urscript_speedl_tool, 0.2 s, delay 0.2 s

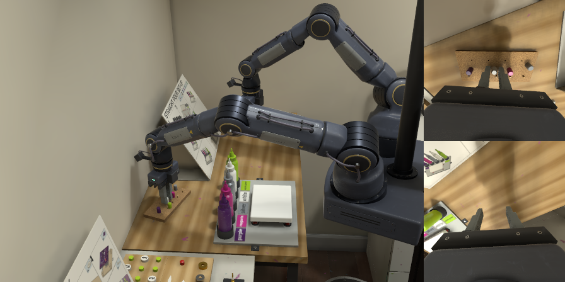R 106 809 1625, 0 100 0, 53 0 85, 52. L -202 920 1315, 0 100 0, 50 0 86, 18. Base. Camera 951, -3 48 88, 100 6 0

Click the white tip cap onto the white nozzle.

speedl(in_tool([0.000, 0.000, 0.000, 0.00, 0.00, 0.00]), a=5) # right
rq_move(134) # right
speedl(in_tool([0.000, -0.002, -0.020, 0.00, 0.00, 0.00]), a=5) # left
rq_move(255) # left
set_base([0.000, 0.000, 0.00])
